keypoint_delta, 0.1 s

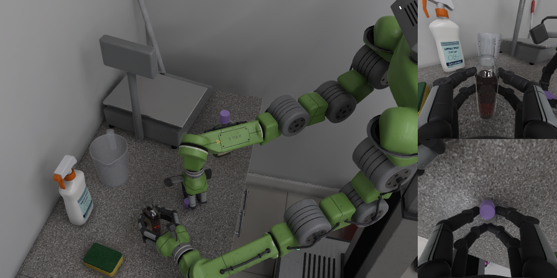R -21 1147 801, 0 100 0, -31 0 95, 24, tips 18 -19 146, 18 21 146, -18 5 146, -18 -5 146. L -143 1103 710, -60 12 79, 80 0 60, 31, tips 18 22 145, 18 -25 146, -18 -25 146, -18 22 145. Camera 1178, 2 73 68, 100 -2 0

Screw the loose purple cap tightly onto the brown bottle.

R500474502496500516505500484t500533480i500455470m500456461r500544461 L500500501489499490512499508t500466482i500548471m500548471r500455472
